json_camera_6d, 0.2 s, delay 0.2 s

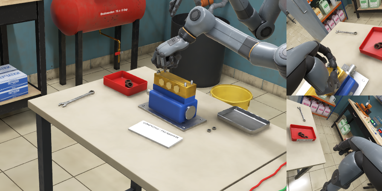R 179 -335 1960, -5 90 43, -100 -6 0, 96, tips 17 -13 122, 29 106 123, 6 107 125, -18 107 121. L 77 -94 1698, -6 84 55, 96 -11 27, 1, tips 17 -33 108, 25 -56 109, 6 -45 64, -13 -42 57. Base. Camera 787, 5 -90 -43
{"right": {"position": [0.179, -0.335, 1.960], "rotation": [-0.028, 0.426, -0.904, -0.998, -0.061, 0.002], "gripper": 0.096, "thumb": [0.017, -0.013, 0.122], "index": [0.029, 0.106, 0.123], "middle": [0.006, 0.107, 0.125], "ring": [-0.018, 0.107, 0.121]}, "left": {"position": [0.077, -0.094, 1.698], "rotation": [-0.285, -0.539, 0.792, 0.956, -0.105, 0.272], "gripper": 0.001, "thumb": [0.017, -0.033, 0.108], "index": [0.025, -0.056, 0.109], "middle": [0.006, -0.045, 0.064], "ring": [-0.013, -0.042, 0.057]}, "base": [0.000, 0.000, 0.000]}

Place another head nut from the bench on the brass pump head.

{"right": {"position": [0.179, -0.335, 1.960], "rotation": [-0.028, 0.426, -0.904, -0.998, -0.061, 0.003], "gripper": 0.096, "thumb": [0.017, -0.013, 0.122], "index": [0.029, 0.106, 0.124], "middle": [0.006, 0.107, 0.125], "ring": [-0.018, 0.107, 0.121]}, "left": {"position": [0.077, -0.090, 1.700], "rotation": [-0.285, -0.539, 0.792, 0.956, -0.105, 0.272], "gripper": 0.000, "thumb": [0.018, -0.038, 0.106], "index": [0.024, -0.052, 0.107], "middle": [0.006, -0.045, 0.064], "ring": [-0.013, -0.042, 0.056]}, "base": [0.000, 0.000, 0.000]}
